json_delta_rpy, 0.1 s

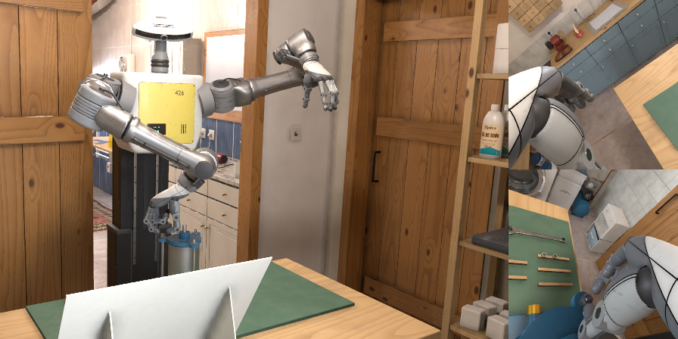R 519 -191 189, 0 0 -100, -56 -83 0, 6, tips 17 35 121, 18 68 124, 7 47 78, -11 44 70. L 520 342 553, 0 0 -100, -100 0 0, 104, tips 9 10 133, 25 -112 135, 7 -113 135, -11 -113 131. Base. Camera 1878 -829 626, -81 56 -16, 56 83 4

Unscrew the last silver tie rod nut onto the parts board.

{"right": {"position": {"x": 0.6, "y": -0.2, "z": -0.6}, "rotation": {"roll": 0.0, "pitch": 0.0, "yaw": -11.2}, "grip": 0.08}, "left": {"position": {"x": 0.5, "y": -0.4, "z": -0.1}}}
